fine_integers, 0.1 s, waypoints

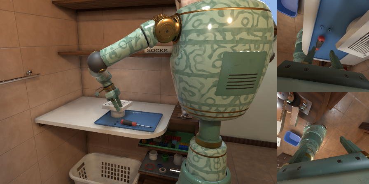R 238 -169 201, 0 0 -100, 21 -98 0, 110. L 344 404 117, -5 -40 -92, 93 -36 11, 46. Base. Camera -780 511 514, 95 -19 -26, -20 -98 0
23826,-16937,20147,-31217,-3235,50,11000,34439,40431,11652,23302,15568,-3838,4631,0,0,0

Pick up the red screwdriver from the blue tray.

23848,-16928,20144,-31224,-3236,46,11000,33060,39593,6710,23240,12244,-4638,4631,-4,-13,5
